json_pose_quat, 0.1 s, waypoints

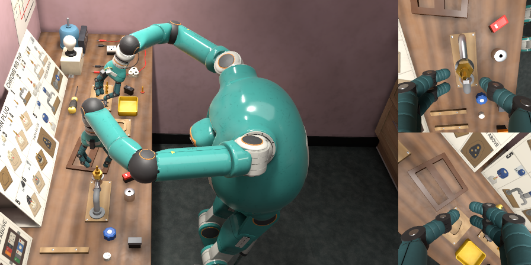R 514 -242 238, 42 5 -90, 70 -65 30, 14, tips 0 -16 145, 12 15 147, -12 15 147. L 518 67 180, 0 0 -100, -99 16 0, 42, tips 0 31 146, 12 -29 146, -12 -29 147. Base. Camera 362 1263 1381, -11 -74 -66, -99 8 8
{"right": {"position": [0.514, -0.242, 0.238], "rotation": [0.069, 0.883, 0.415, 0.208], "gripper": 0.014, "thumb": [0.000, -0.016, 0.145], "index": [0.012, 0.015, 0.147], "middle": [-0.012, 0.015, 0.147]}, "left": {"position": [0.518, 0.067, 0.180], "rotation": [0.001, -0.649, 0.761, -0.002], "gripper": 0.042, "thumb": [0.000, 0.031, 0.146], "index": [0.012, -0.029, 0.146], "middle": [-0.012, -0.029, 0.147]}, "base": [0.000, 0.000, 0.000]}

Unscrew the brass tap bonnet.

{"right": {"position": [0.514, -0.241, 0.238], "index": [0.012, 0.015, 0.146], "middle": [-0.012, 0.015, 0.146]}, "left": {"position": [0.519, 0.067, 0.155], "rotation": [0.000, -0.548, 0.837, -0.002]}}
